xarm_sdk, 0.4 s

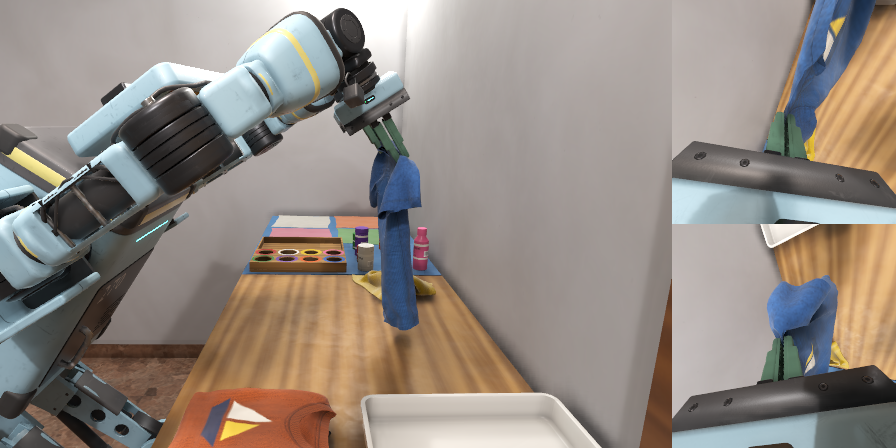R 645 -121 408, 54 15 -83, -84 7 -54, 3. L 652 139 406, 54 -17 -82, -84 -11 -53, 2. Base. Camera 513 -883 455, 4 98 -22, 100 -3 2
right.set_servo_cartesian([645.1, -121.3, 408.2, -146.9, 9.4, -88.9])
right.set_gripper_position(24)
left.set_servo_cartesian([651.7, 138.9, 406.3, -147.0, -11.7, -90.0])
left.set_gripper_position(19)
base.move(0.0, 0.0, 0.0)

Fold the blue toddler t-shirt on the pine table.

right.set_servo_cartesian([663.9, -123.6, 426.8, -144.9, 9.9, -90.3])
right.set_gripper_position(0)
left.set_servo_cartesian([669.8, 137.8, 425.0, -144.8, -10.0, -89.6])
left.set_gripper_position(0)
base.move(0.0, -0.1, 0.0)
